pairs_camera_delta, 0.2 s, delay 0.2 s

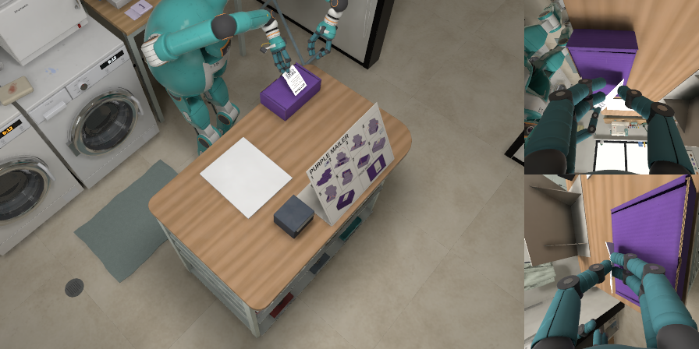R 107 -456 1990, 37 90 24, -45 -5 89, 0, tips 0 -7 144, 12 6 146, -12 5 146. L 235 -529 2004, -34 75 57, 71 60 -37, 16, tips 0 17 146, 12 -16 146, -12 -16 147. Base. Camera 2575, -4 -48 -87

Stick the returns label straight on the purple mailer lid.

R: position x=-4 y=+9 z=+23 rotation rx=-0.2 ry=-0.6 rz=-0.3 grip=+1 thumb thumb_x=+0 thumb_y=+13 thumb_z=-7 index index_x=+0 index_y=-10 index_z=-5 middle middle_x=+0 middle_y=-11 middle_z=-5 | L: position x=+0 y=+0 z=+0 rotation rx=-0.1 ry=+0.1 rz=-0.1 grip=+1 thumb thumb_x=+0 thumb_y=+0 thumb_z=+0 index index_x=+0 index_y=+0 index_z=+0 middle middle_x=+0 middle_y=+0 middle_z=+0 | base forward=+0 left=+0 turn_left=+0.0
